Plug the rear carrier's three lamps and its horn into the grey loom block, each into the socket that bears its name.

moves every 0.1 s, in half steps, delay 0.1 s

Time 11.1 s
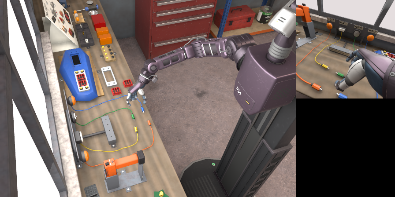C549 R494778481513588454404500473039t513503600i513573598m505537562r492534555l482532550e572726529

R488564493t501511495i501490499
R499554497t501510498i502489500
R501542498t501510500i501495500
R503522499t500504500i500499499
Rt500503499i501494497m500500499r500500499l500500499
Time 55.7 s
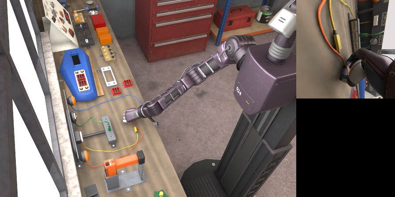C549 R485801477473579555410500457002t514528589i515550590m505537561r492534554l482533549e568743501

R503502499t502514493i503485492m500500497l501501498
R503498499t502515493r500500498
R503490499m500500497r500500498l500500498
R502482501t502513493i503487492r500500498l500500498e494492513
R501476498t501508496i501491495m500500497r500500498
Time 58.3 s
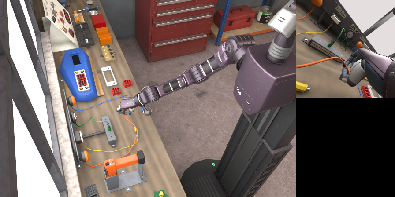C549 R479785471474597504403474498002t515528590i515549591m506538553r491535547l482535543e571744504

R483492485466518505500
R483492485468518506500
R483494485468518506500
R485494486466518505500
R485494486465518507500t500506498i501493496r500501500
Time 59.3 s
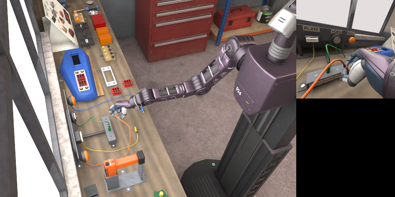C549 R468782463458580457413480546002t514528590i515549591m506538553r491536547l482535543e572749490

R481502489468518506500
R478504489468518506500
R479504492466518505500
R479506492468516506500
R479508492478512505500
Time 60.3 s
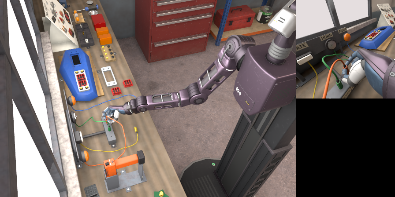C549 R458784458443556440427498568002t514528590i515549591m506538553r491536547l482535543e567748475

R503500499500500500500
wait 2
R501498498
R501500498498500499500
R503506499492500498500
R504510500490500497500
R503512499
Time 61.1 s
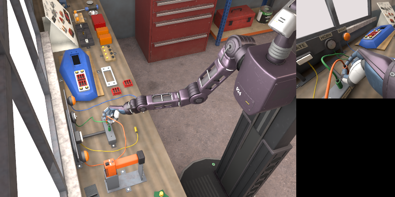C549 R458784458443555439426499568002t514528590i515549591m506538553r491536547l482535543e566748476

R501510498
R501510498
R503508499
Rt502506498i502492495
Rt501508497i502490494
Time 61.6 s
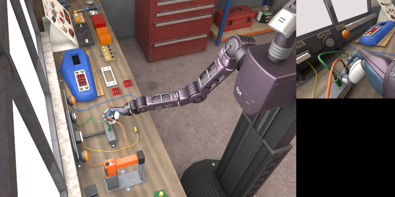C549 R459787459444554437426502568002t514528590i515549591m506538553r491536547l482535543e565748477

R502504497t501510496i502489493
Rt501512495i502488492
Rt502513494i503486491
Rt501514493
Rt502514493i502485490
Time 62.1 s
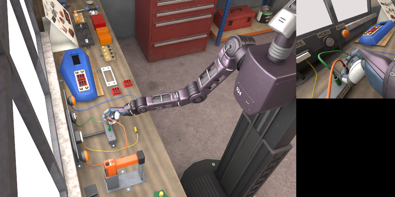C549 R459787458444554437426502568002t515529590i517549591m506538553r491536547l482535543e566748477

Ri503485490
hold
hold
hold
hold
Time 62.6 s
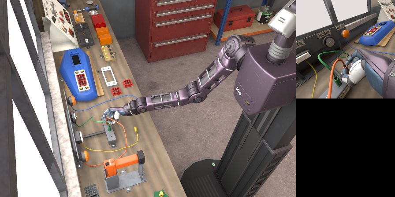C549 R459787458444554437426502568002t515529590i516549591m506538553r491536547l482535543e565748477

hold
R503504499t502517491i503483488
R503506499t503518490i504482486
R504508498
hold
R504510498
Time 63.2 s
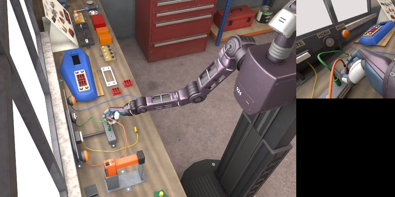C549 R459787459443553437426502568002t515529590i516549591m506538553r491536547l482535543e565748477

R504512498
R505512496
R505512496
hold
hold
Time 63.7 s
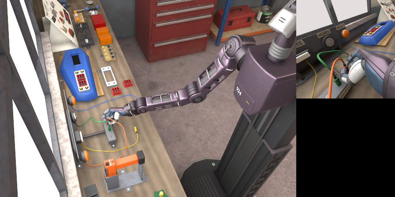C549 R458788459443553437426502568001t516529589i516549591m506538553r491536547l482535543e565747477

R505512496t501519489i504480484
R505516496t501520489i505480484
hold
R507516497
R508518495
R508520495
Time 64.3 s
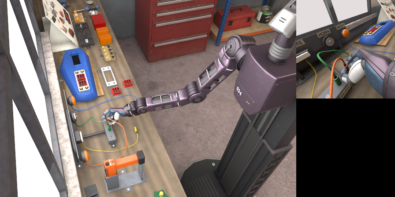C549 R458788458443553437426501568001t516530589i515549591m506538553r491536547l482535543e565747477

R508522495
R508522495
R508522495t502519488i505480485
hold
hold
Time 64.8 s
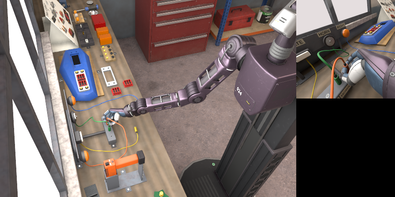C549 R458789458443553437426501568000t516531588i515549591m506538553r491536547l482535543e564747476

hold
hold
hold
R508522498
R508524498
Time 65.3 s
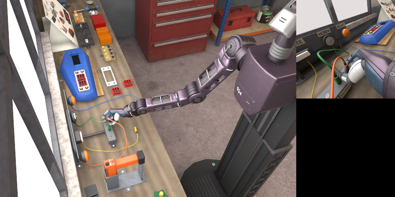C549 R458789458443553437426501568000t517531588i515549591m506538553r491536547l482535543e564747476

R509526496
R511528497
hold
hold
hold
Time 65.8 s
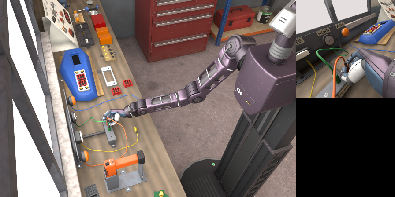C549 R459790458443553437426501568000t518532587i515550591m506538553r491536547l482535543e564747476

hold
R507514497
R505508499
R504502498
R503496499
R503496499
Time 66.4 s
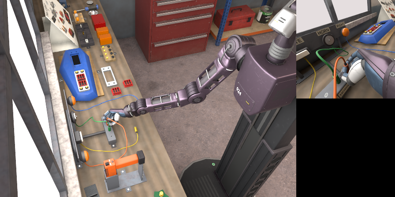C549 R459790458444554437426502568000t517532588i515550591m506538553r491536547l482535543e564747476

R503496499
Rt501517490i504481487
Rt501513493i504484490m500500499r500500499
hold
Rt500508496i502488493l500500499
Rt500507496i502490494
R501496498
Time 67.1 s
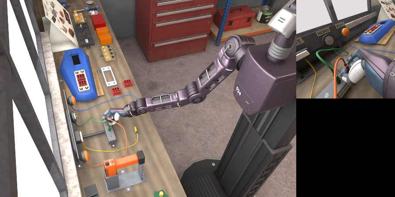C549 R459789458444554437426502568000t516531589i517549592m506538552r491536547l482535543e565748476

R500494500t501510495i498489492
Rt502508497i501491495l500500501
R503498499
hold
Rt503509496
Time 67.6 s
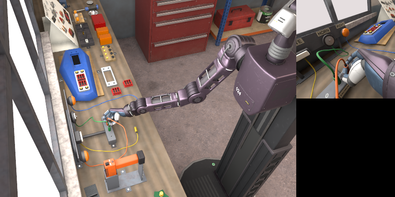C549 R459789458444554437426502568001t515530588i516549592m506538552r491536546l481535543e565748476

Rt502508497i500492495
Rt501502499i500497498
Rt500499500i501501500
Rt500497500i501503500
Rt500495501i500504500
Rt500493502i499506499m500499504r500498502l501499503
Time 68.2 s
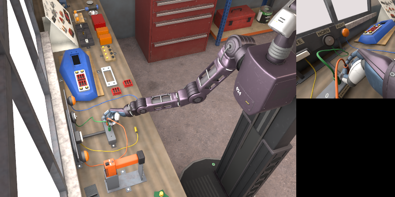C549 R459789458444554437426502568003t515529589i516551592m506538552r491536546l481536543e565748476

Rt500496501i499504499m500499507r500498505l501498504
Ri499501500m500499507r500499504
R503498499m500500505r500500505l501498503
R511490509m500500504r500500504l501499502
R521482520t500500501r500500504l500499502
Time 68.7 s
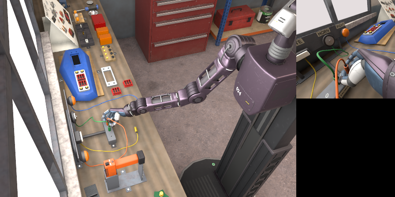C549 R459789458444554437426502568010t515523590i515556592m506536560r492534551l482533547e565748476

R530480528503494499500r500500502
R534480532507486500500l500500501
R537486532512478500500
R538492530515472498500
R541494529516468496500
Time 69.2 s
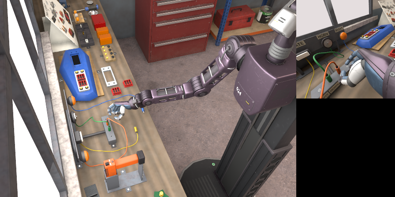C549 R466784466450557435421499561010t515523591i515556592m506536562r492534555l482532549e572749490

R541494529516466496500l500500501
R541494529516466496500e488436608
R539496528516468496500e482426599
R539494528515468498500e477420589
R540494527515466498500
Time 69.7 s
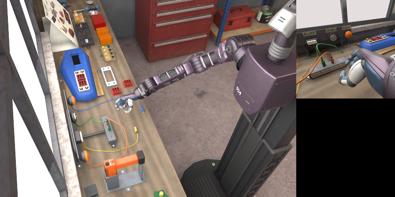C549 R478783474472569434406495534010t515523591i515556592m506536562r492534555l482532550e572735518

R540494527516466496500
R537492527516468496500
R536492526515472498500
R532494524514474497500
R533494522514474497500
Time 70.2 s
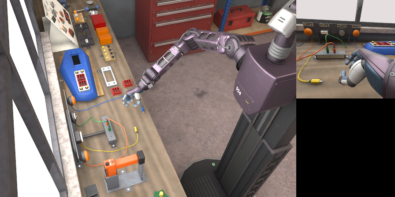C549 R488783482493579440400494504010t515523591i515556592m506536562r492534555l482532550e562711534

R540494531516472496500
R546502528516470496500
R545514525516470496500
R539530521514476497500
R527546514507486497500
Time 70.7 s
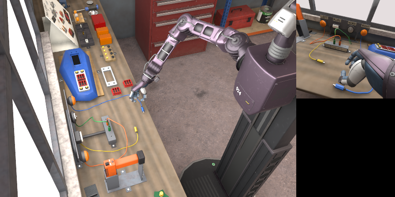C549 R499783490509587451402498478010t515523591i515556592m506536562r492534555l482532550e554695536

R515552507
R506546501
R502532497
R502516497
hold
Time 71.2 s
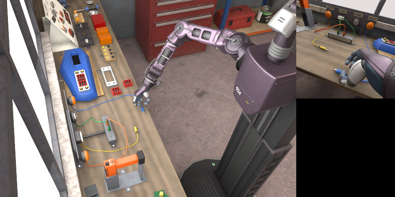C549 R502795492513588454404500472010t515523591i515556592m506536562r492534555l482532550e552701532

hold
R500512500
R502526501
R503526499
R501520498
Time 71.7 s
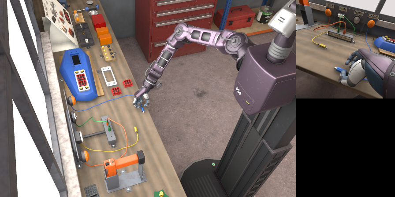C549 R502798493513588455404500472010t515523591i515556592m506536562r492534555l482532550e551704530

R501516498
R501512498
hold
hold
Rt500505500i500495500
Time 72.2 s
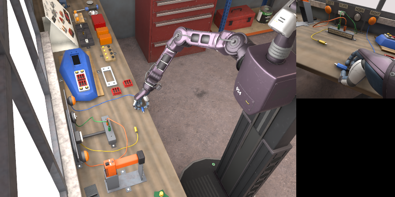C549 R502802493513588454404500472010t515523591i515555592m506536562r492534555l482532550e551707528

hold
Ri500495500
Ri500495500
Rt499497500i500497500
Rt500504497i501494497m500500499l501501499
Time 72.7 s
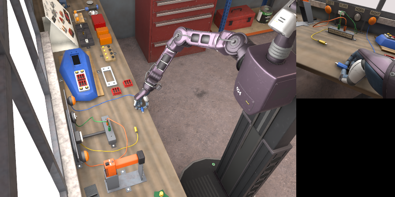C549 R502802493513588454404500472003t515527591i515550592m506536562r492534555l482532550e551707528

R503502499t501511494i503489493m500500497r500500497l501500498
Rt501515493i503487492l501500498
Rt500509497i499492496m500500497l501500498
R501494498t501507497i497494497m500500497r500500498l501500498
R501488498t501509497i501492496r500500498l500500498
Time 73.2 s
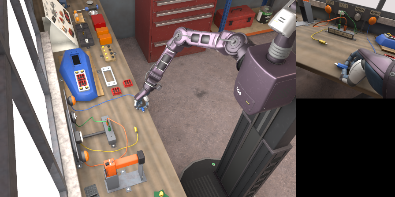C549 R502802493513588455404500472001t515528590i516548591m506536559r492534552l483533548e551707528

R499480497t501506497i501494497m500500497r500500498l500500498
R501476498r500500498l500500498
R501474498m500500497r500500498
R502474497t501507497r500500498l500501498
R503484499
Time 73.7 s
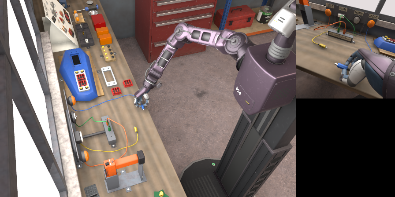C549 R502796493513588455404500473002t515527590i515548591m506536554r492534549l482533545e552703531

R501494498m500501499r500501499
hold
hold
R502482497509496508500
R501464491518492516500r499501499l500501499
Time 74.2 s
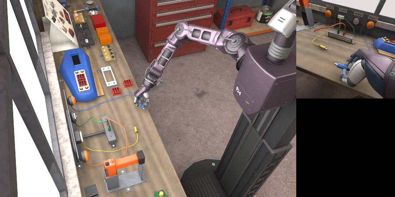C549 R502795492513589455404500472002t515527590i515548591m506537553r492535548l482534544e552702532

R495460481523488521500
R488464469524486522500
R483472462524484522500
R478480459525484524500
R476484455525486524500
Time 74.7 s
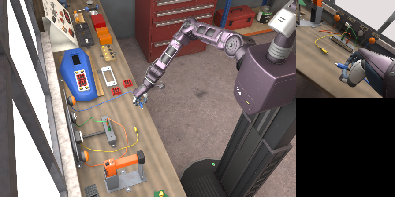C549 R499786487499597477410489459002t515527590i515548591m506537553r491535547l482535543e560702537

R475488457523488523500t501508497i501493497r500501500
R474490454523488523500t501507497i501494497
R476494455525488524500
R476494455525486524500
R476494455524486522500
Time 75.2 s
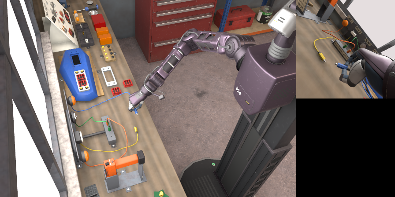C549 R492784476478598498419481445002t515527590i515548591m506537553r491536547l482535543e562714532

R476494455524486522500
R478496456523486523500
R478494456525486524500
R478494456526488523500e484524465
R478496456524488522500
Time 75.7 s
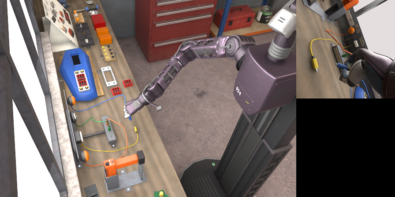C549 R484782465457589516432480430002t515527590i515548591m506537553r491536547l482535543e559723523

R478498456524486522500
R479496457526486523500
R478496459525486524500
R478496456523486523500
R477496458524486522500t501508497i502492496
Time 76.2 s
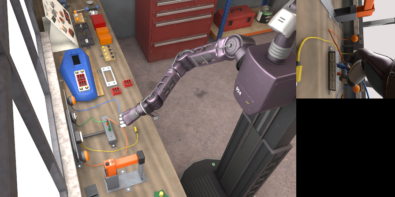C549 R478781455438574527444483419002t515527590i515548591m506537553r491536547l482535543e555729512

R474498461526486523500
R470500465526486523500
R466506472524488522500
R465508481521488520500
R469510486515492514500
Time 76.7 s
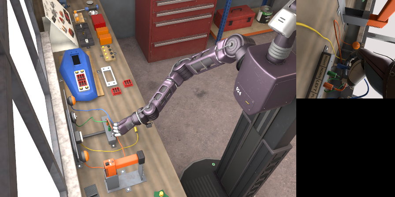C549 R469781445421552533457493410002t514527590i517547591m506537553r491536547l482535543e552734500

R477508488506496506500
R488504493501498503500
hold
hold
hold
hold
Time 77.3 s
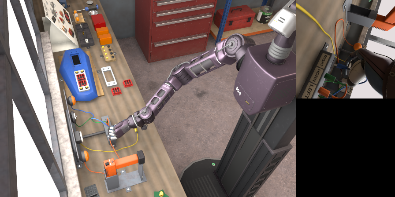C549 R463782443417544533462496408002t514527590i517547591m506537553r491536547l482535543e550735494

R503502499495500504500
R503504502492500509500
R503504502491500511500
R503504499491500511500
R503508499
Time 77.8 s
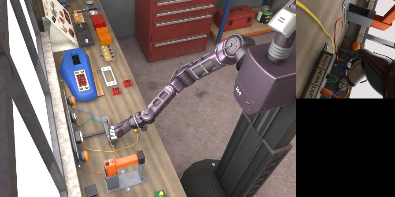C549 R463783443414541531462489408002t514527590i517547591m506537553r491536547l482535543e553738493

R504512498
R501510498
R501510498
hold
R503502499
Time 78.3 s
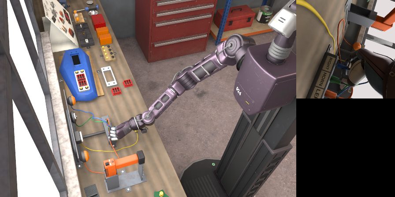C549 R464786443413540530462487408002t514527590i517547591m506537553r491536547l482535543e555740491

hold
Rt502509497i500492496
Rt502512495i501489494
R500502500t503516492i502485491
R498504499499500497500t502515492i503486491
